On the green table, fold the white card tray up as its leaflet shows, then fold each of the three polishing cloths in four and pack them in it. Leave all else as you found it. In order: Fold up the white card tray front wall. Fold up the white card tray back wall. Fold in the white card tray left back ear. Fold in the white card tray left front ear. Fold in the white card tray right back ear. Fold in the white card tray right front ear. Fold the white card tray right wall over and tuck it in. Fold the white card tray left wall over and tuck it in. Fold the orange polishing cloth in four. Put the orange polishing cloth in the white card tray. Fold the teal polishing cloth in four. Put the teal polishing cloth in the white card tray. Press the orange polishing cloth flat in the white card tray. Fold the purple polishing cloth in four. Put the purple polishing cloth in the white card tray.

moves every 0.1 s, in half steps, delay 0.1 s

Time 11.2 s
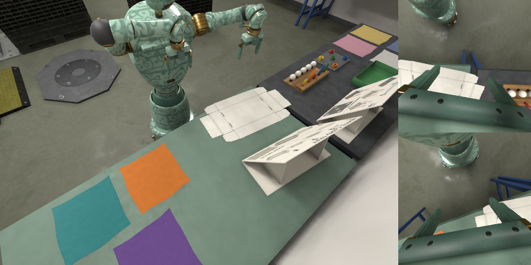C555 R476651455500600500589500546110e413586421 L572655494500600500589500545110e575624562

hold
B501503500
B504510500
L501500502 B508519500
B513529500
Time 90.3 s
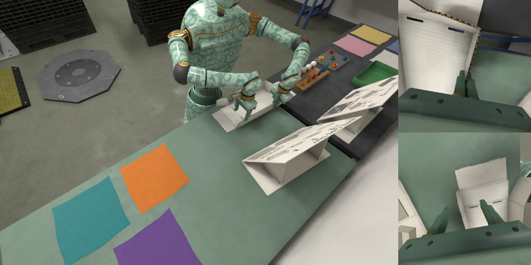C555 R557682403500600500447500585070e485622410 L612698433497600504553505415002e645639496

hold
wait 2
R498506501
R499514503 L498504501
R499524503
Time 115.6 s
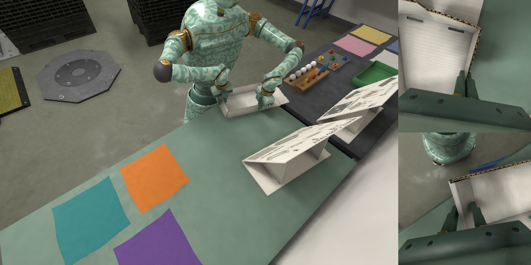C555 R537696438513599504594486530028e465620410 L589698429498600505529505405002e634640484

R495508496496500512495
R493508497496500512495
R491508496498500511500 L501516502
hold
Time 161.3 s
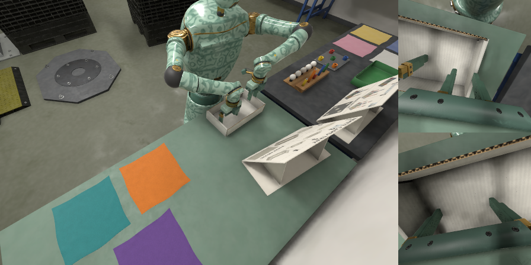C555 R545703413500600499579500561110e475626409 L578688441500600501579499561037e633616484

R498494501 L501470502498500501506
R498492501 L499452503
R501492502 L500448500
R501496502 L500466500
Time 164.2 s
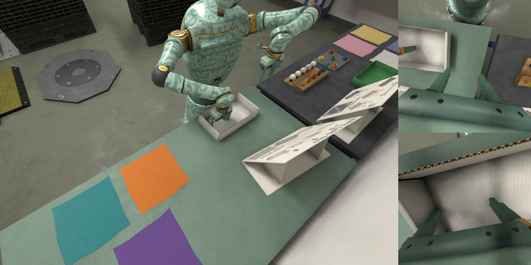C555 R529702401500600500579500561110e460626410 L590656446499600500586501552063e639600499

R453498463 L517464508502506499505
R453500463 L517464508500506500500
R454500465 L520464509500504500500
R453498466 L517468508500504500500
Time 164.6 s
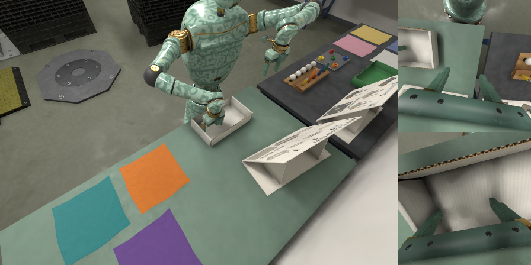C555 R519702393500600500579500561110e452627412 L594648447499600500588501548068e640597503

R451498464 L511474507
R454500465 L508482505502502499500
R457500466 L508486505502502499503
R460498471
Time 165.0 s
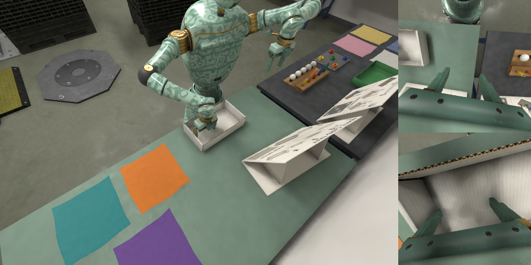C555 R509702385500600500579500561110e445628414 L597643449500600500589500546068e641594506

R465498475
R473500479
R480500484
R486500490
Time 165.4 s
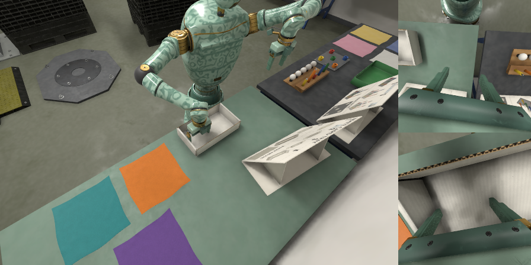C555 R501702380500600500579500561110e441629416 L597642449500600501589500545071e641594506

R491498494
hold
hold
R499500503
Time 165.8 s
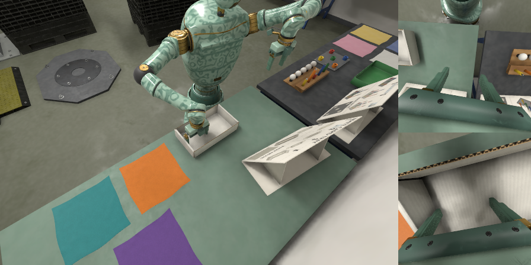C555 R499702378500600500579500561110e440629416 L597642449500600501589500545071e641594506

hold
hold
hold
R505488504500500500480
R510476508500500500474
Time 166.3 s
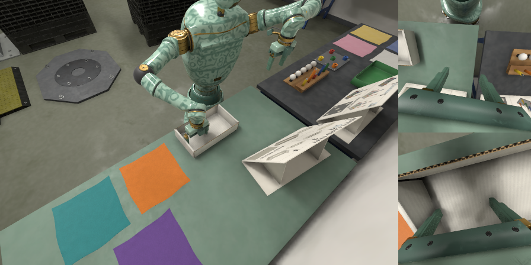C555 R499702378500600500579500561110e440629416 L597642449500600501589500545071e641594506

R510458508
R507444507500500500493
R504432507
R504426507500500500493
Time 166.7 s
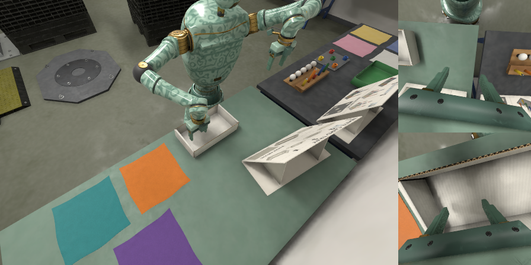C555 R501694379500600500579500561077e440626416 L597642449500600501589500545071e641594506

R506426510
R507428515
R509430522500504500500
R511432529500508500500
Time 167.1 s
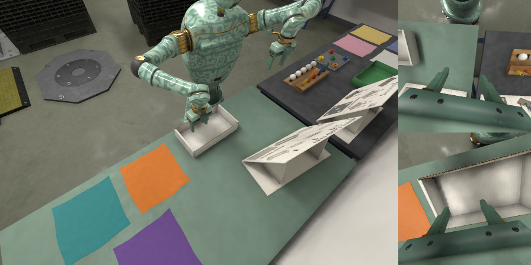C555 R502678381500600500579500561070e439620417 L597642449500600501589500545071e641594506

R513434535503510501500
R515434538503510501500
R514436541500510500500
R514436541500510500500e506452513
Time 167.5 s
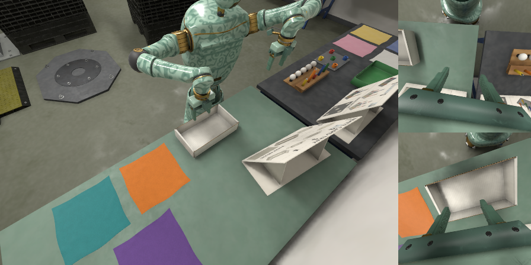C555 R505664388500600500583500555070e439612419 L597642449500600501589500545071e641594506

R514436541501508502500e509450514
R513436539501508502500e510456512
R513444535502508499500
R509454530502508499500
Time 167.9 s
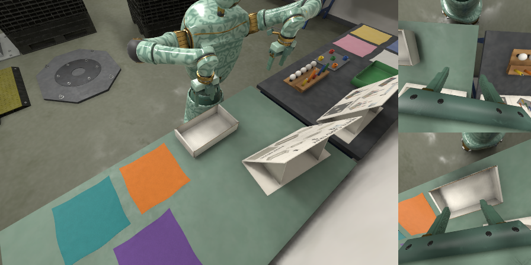C555 R508650397500600500587500550070e440602422 L597642449500600501589500545071e641594506

R507466522 L500498500
R505476516501504502500
R503488508
hold
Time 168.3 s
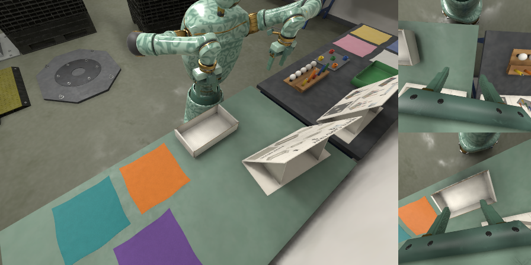C555 R510642402500600500589500546070e442597424 L597642449500600501589500545071e641594506

hold
hold
R501498502
B500499500
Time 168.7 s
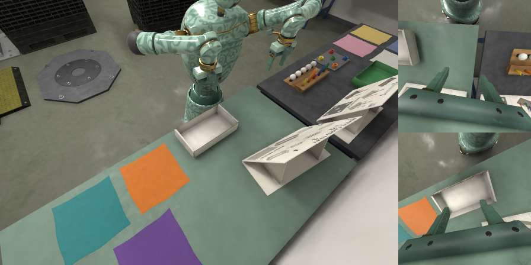C555 R510642402500600500589500545070e442597424 L597642449500600501589500545071e641594506

B501495501
B501489502
B502483503
B503477504
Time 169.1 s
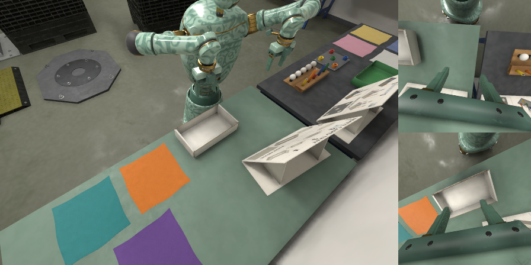C555 R508641400499600500589500546070e440597422 L595642447499600501589500546071e639594505

B503471505
R497500499 B503466505
B504461506
B505456507
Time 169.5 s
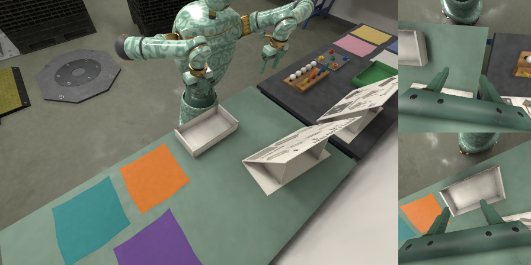C555 R499641393499600500588500547070e432597415 L585642441500600501588500547071e629594500

B506451508
B506446509
B506444509
B507441510
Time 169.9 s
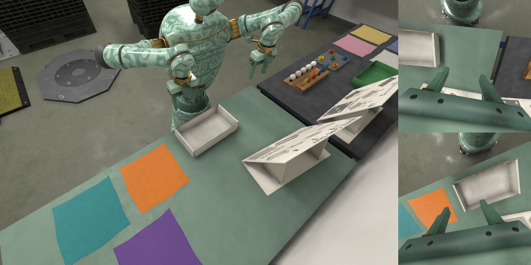C555 R484642380500600500587500549070e417597401 L569642431500600501587500549071e613594491

B508437510
B507435510
B507433511
B508431512
